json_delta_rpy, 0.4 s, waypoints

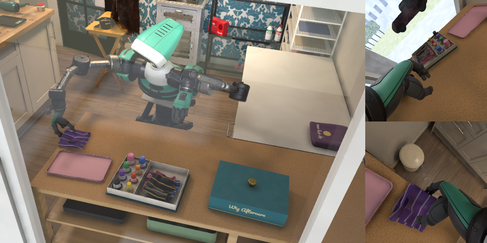R 677 -243 838, -12 59 -80, 15 -78 -60, 68, tips 15 5 124, 23 89 126, 6 88 125, -10 40 66, -22 39 60. L 493 278 990, -1 -1 -100, -100 -7 1, 24, tips 15 -27 124, 24 -66 125, 6 -66 125, -10 -40 66, -22 -39 59. Base. Camera 1802 772 1993, -76 -27 -59, -38 92 7

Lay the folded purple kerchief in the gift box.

{"right": {"position": {"x": -0.6, "y": -0.9, "z": -2.8}, "rotation": {"roll": -2.4, "pitch": -0.3, "yaw": 0.0}, "grip": 0.60, "thumb": {"thumb_x": 0.0, "thumb_y": 6.0, "thumb_z": 0.0}, "index": {"index_x": 0.0, "index_y": -4.0, "index_z": 0.0}, "middle": {"middle_x": 0.0, "middle_y": -5.0, "middle_z": 0.0}, "ring": {"ring_x": 0.0, "ring_y": -0.1, "ring_z": -0.5}, "little": {"little_x": 0.0, "little_y": 0.1, "little_z": 0.1}}, "left": {"position": {"x": 0.1, "y": 0.1, "z": -0.1}, "rotation": {"roll": 0.0, "pitch": 0.1, "yaw": 0.1}, "thumb": {"thumb_x": 0.0, "thumb_y": -0.1, "thumb_z": 0.0}, "index": {"index_x": 0.5, "index_y": 0.4, "index_z": 0.2}, "middle": {"middle_x": -0.1, "middle_y": -0.9, "middle_z": 0.3}, "ring": {"ring_x": 0.0, "ring_y": -0.2, "ring_z": 0.5}, "little": {"little_x": 0.2, "little_y": 0.2, "little_z": -0.5}}, "base": {"forward": 0.0, "left": -0.1, "turn_left": 0.0}}
